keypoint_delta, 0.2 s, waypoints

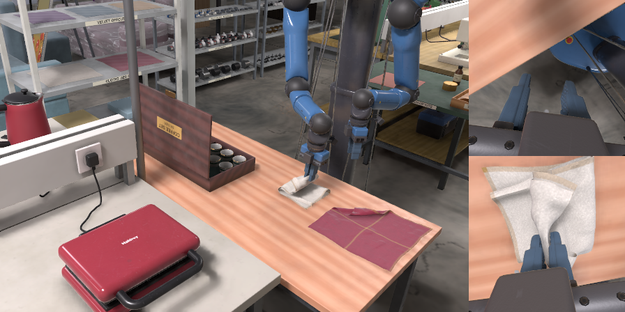R 311 851 1417, -5 100 6, -71 -8 70, 11. L 487 795 1508, 0 100 0, -5 0 100, 40. Base. Camera 927, 2 48 88, 100 -3 0

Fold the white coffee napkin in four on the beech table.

R519538483489500508496499500 L499499500494500499507500501 B500500500
